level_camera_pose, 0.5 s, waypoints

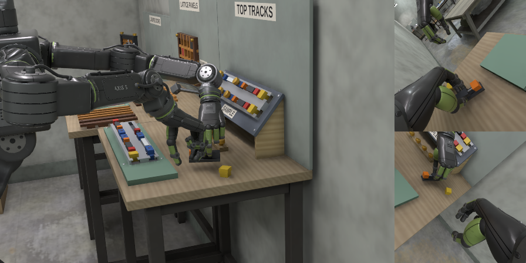R -50 404 1168, 0 100 1, 82 0 57, 31, tips 15 24 124, 24 70 125, 6 70 125, -10 40 66, -22 39 59. L 0 463 1388, 0 100 -2, 5 2 100, 13, tips 15 -32 124, 24 -60 125, 6 -59 125, -10 -41 58, -21 -40 53. Base. Camera 516, -2 28 96, 100 6 0
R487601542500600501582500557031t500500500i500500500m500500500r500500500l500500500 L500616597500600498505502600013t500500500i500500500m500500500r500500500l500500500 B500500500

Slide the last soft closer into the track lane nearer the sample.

R487601542500600500582500557030r500500499 L479616594499600498543502590000t501481493i498509497m499511495r500499499l500499499
